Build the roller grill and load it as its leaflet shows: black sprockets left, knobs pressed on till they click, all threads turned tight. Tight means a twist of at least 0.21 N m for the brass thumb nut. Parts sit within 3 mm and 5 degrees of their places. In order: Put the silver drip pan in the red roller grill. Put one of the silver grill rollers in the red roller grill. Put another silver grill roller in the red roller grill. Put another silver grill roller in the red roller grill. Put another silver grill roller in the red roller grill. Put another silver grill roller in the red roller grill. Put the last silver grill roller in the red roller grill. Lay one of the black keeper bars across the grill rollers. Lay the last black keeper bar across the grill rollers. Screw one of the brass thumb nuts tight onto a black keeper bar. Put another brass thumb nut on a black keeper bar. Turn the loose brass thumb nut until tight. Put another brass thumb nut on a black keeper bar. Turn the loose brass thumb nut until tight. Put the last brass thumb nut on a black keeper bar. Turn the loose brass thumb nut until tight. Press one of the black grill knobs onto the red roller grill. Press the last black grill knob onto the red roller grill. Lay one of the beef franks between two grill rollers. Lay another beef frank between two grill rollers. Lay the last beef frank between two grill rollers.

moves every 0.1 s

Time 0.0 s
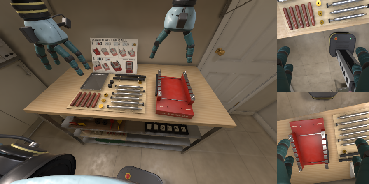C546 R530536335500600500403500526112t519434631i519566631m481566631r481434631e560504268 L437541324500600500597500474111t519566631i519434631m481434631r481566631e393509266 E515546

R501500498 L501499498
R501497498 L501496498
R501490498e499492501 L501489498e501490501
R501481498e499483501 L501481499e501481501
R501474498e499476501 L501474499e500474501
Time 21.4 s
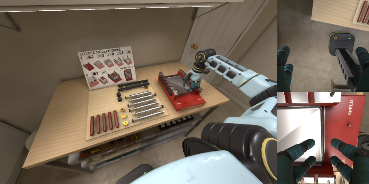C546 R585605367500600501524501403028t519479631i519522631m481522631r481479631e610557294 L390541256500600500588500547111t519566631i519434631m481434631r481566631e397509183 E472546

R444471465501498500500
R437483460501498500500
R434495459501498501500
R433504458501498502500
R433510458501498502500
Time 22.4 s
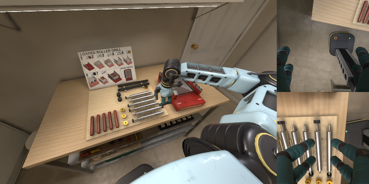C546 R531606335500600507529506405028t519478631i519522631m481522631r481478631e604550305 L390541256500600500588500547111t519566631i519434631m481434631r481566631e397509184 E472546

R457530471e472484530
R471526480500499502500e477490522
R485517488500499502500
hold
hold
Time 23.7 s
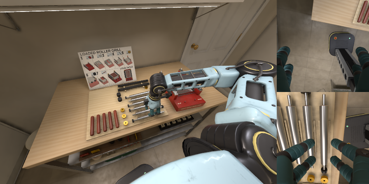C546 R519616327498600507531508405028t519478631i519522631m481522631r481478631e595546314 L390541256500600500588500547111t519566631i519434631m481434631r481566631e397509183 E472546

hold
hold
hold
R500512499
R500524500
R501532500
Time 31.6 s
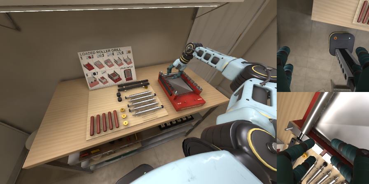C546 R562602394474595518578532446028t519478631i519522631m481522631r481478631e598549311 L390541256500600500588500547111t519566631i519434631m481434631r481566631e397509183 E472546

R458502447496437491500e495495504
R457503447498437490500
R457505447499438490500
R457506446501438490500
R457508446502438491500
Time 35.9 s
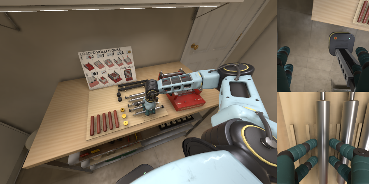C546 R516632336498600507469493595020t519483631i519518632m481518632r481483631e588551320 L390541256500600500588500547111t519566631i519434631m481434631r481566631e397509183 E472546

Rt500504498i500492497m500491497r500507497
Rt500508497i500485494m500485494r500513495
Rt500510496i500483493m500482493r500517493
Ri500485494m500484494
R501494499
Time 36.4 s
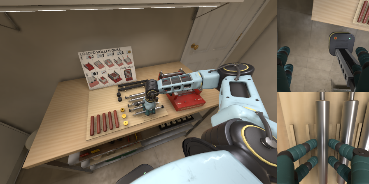C546 R516632336498600507469493595017t519484630i519516630m481516631r481484631e588551320 L390541256500600500588500547111t519566631i519434631m481434631r481566631e398509183 E472546

R501483499
R504472504499505500500
R511465512497516500500
R521464524495531499500
R531466535493545500500
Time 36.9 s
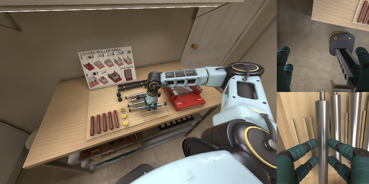C546 R519621340499600504484496599017t519484630i519516630m481516631r481484631e592549317 L390541256500600500588500547111t519566631i519434631m481434631r481566631e398509183 E472546

R537469543491555501500e511493490
R541473547490560502500
R542475548491562503500
R543477548492562505500
R544478548494561506500
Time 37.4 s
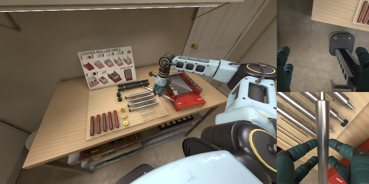C546 R536609359493599492565510576017t519484630i519516630m481516631r481484631e596548312 L390541256500600500588500547111t519566631i519434631m481434631r481566631e397509183 E472546

R544479548495561507500
R544481547496561508500
R543482546498562509500
R543484546500562509500
R543485545502562509500
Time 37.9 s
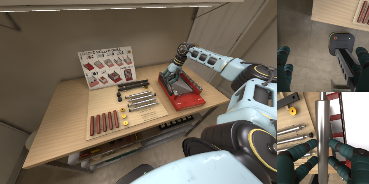C546 R554601380476597500597524495017t519484630i519516630m481516631r481484631e599548310 L390541256500600500588500547111t519566631i519434631m481434631r481566631e397509183 E472546

R542486545504562508500
R541488543506562508500
R538491542507561507500
R535494539508559505500e500498499
R529499532508551503500e499498500
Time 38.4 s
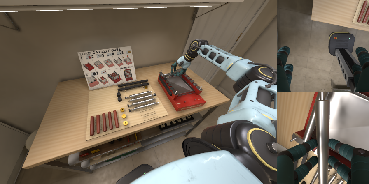C546 R571597400478593529553537423016t519484630i519516630m481516631r481484631e600549309 L390541256500600500588500547111t519566631i519434631m481434631r481566631e397509183 E472546

R520504523507538502500e498497501
R512506513505524501500
R505503506
hold
hold
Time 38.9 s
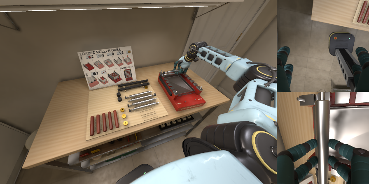C546 R577599407489591541522542412016t519484630i519516630m481516631r481484631e600548309 L390541256500600500588500547111t519566631i519434631m481434631r481566631e397509183 E472546

hold
hold
hold
R499498498
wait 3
R499510499500501500500
R499522499500501501500
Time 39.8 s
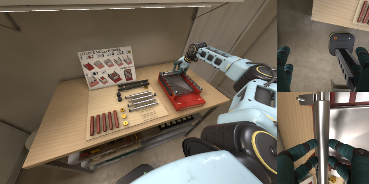C546 R577600407490591541521542412016t519484630i519516630m481516631r481484631e600548309 L390541256500600500588500547111t519566631i519434631m481434631r481566631e397509183 E472546

R500528499
R500525498
R500521498
R500518498
R500512498
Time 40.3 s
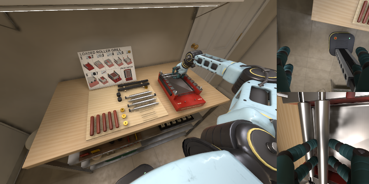C546 R577611407489591541521542412016t519484630i519516630m481516631r481484631e599550310 L390541256500600500588500547111t519566631i519434631m481434631r481566631e397509183 E472546

hold
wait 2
R500500499t500504499i500492498m500492497r500508497
Rt500501500i500501500m500501500r500501500
Rt500498500i500502500m500502500r500498500
R500498498t500497500i500503500m500503500r500497500
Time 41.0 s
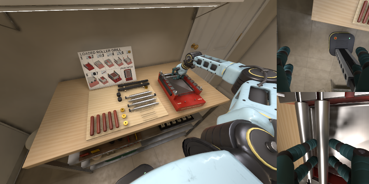C546 R577612407489590541521543412019t519483630i519518631m481518631r481483631e599550310 L390541256500600500588500547111t519566631i519434631m481434631r481566631e397509183 E472546

R501489494
R501479489i500502500m500502500r500498500
R493473479499500500500t500499500i500502500m500502500r500498500
R482473470497500499500t500499500m500502500r500498500
R466480461494499498500t500498500i500502500
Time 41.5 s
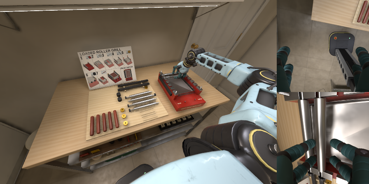C546 R575605401489591540521542411025t519480630i519521631m481521631r481479631e603551305 L390541256500600500588500547111t519566631i519434631m481434631r481566631e397509183 E472546

R454487455493498498500t500498501
R446496450491498498500r500499500
R443500449491498498500
R442504449490498498500
R442506449490497498500
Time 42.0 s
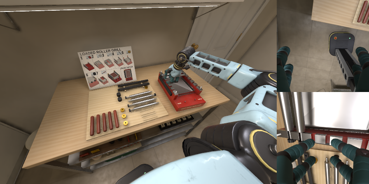C546 R553602381492595530524531408028t519478631i519522631m481522631r481478631e605551304 L390541256500600500588500547111t519566631i519434631m481434631r481566631e397509183 E472546

R442508449490497498500
R442510450491497498500e482491519
R442512450491498498500e477487523
R443514451490498497500e474488526
R446517452490498497500e468491528
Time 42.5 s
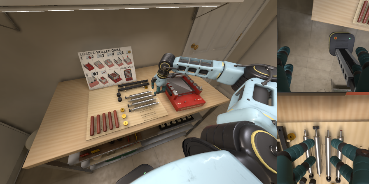C546 R529607360495598518528519406028t519478631i519522631m481522631r481478631e597547312 L390541256500600500588500547111t519566631i519434631m481434631r481566631e397509183 E472546

R450520455491498498500e465492527
R461521465493498499500e472496521
R473520476495499499500
R486514486496499500500
hold
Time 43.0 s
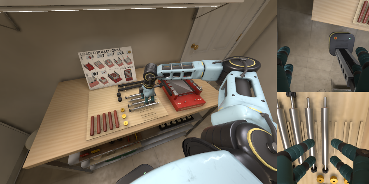C546 R513616346498600508530508405028t519478631i519522631m481522631r481478631e586546320 L390542256500600500588500547111t519566631i519434631m481434631r481566631e398509183 E472546

hold
hold
hold
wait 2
R501500500
hold
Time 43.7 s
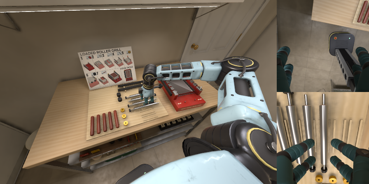C546 R513616346498600507531508405028t519478631i519522631m481522631r481478631e586546320 L390542256500600500588500547111t519566631i519434631m481434631r481566631e397509183 E472546

R501500500
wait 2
R500512499
R501524499501500500500
R501532499
R501531500
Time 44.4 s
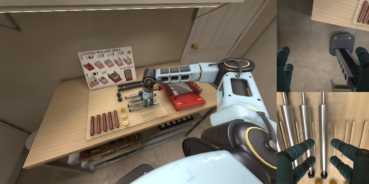C546 R513623346498600508531508405028t519478631i519522631m481522631r481478631e585548321 L390542256500600500588500547111t519566631i519434631m481434631r481566631e397509183 E472546

R501528499
R501523499
R501515499
R501507499
hold
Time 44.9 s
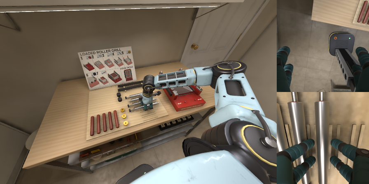C546 R513632346498600508531508405028t519478631i519521631m481521631r481478631e584551322 L390542256500600500588500547111t519566631i519434631m481434631r481566631e397509183 E472546

Rm500501500
hold
Rt500506500i500496501m500496500r500505500
hold
hold
Rt500501500i500495500m500496500r500505500
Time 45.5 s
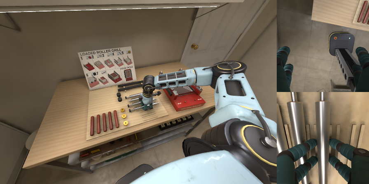C546 R513632346498600508531508405020t519483632i519519632m481519631r481482631e584551322 L390542256500600500588500547111t519566631i519434631m481434631r481566631e397509183 E472546

Ri500494499m500501500r500505500
Rt500502499i500497499m500499500r500501500
Rt500506498i500492497m500493498r500506498
Rt500510496i500486494m500486495r500512495
R500498500t500512496i500482493m500482493r500516493
R500489500
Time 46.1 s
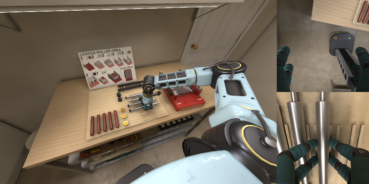C546 R513632346498600508531508405017t519485631i519517631m481517631r481484631e584551322 L390542256500600500588500547111t519566631i519434631m481434631r481566631e397509183 E472546

R501476500m500484494
R505460502t500510496
R511450507501500500500
R524446517503501501500
R537449527505501502500
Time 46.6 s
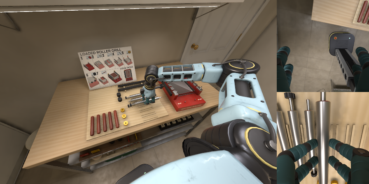C546 R516616349497600509530510405016t519485631i519517631m481517631r481485631e589548319 L390542256500600500588500547111t519566631i519434631m481434631r481566631e398509183 E472546

R548457536507502502500
R555466541508502502500
R559475544509502502500
R561481545509502502500
R562486546509502502500
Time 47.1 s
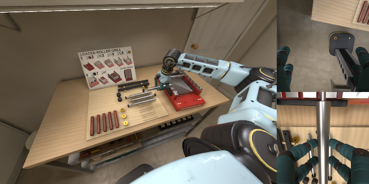C546 R538602366493598520527521406016t519485631i519517631m481517631r481485631e602549307 L390542256500600500588500547111t519566631i519434631m481434631r481566631e397509183 E472546

R563490546509502502500
R563493546510503502500
R563496546510503501500
R562497545510503501500
R559499543510502501500
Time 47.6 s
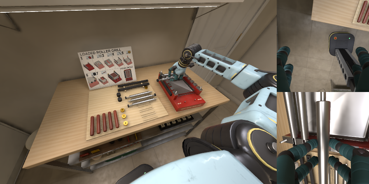C546 R565599387491594533523534409016t519485631i519517631m481517631r481485631e606551301 L390542256500600500588500547111t519566631i519434631m481434631r481566631e397509183 E472546

R549500535509502501500
R536500526508502501500
R521499514
R510499506
hold
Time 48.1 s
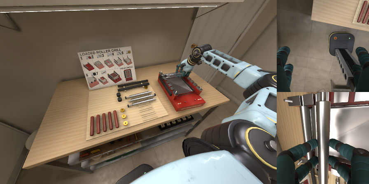C546 R579599398490591541521542412016t519485631i519517631m481517631r481485631e606552301 L390542256500600500588500547111t519566631i519434631m481434631r481566631e397509183 E472546

hold
hold
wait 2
R499498498
hold
hold
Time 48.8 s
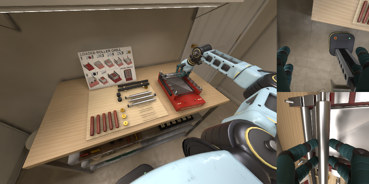C546 R579599398490591541521543412016t519485631i519517631m481517631r481485631e606552301 L390542256500600500588500547111t519566631i519434631m481434631r481566631e397509183 E472546

hold
R499510499501499499500
R499520499
R499526498
R499524498
R500520498
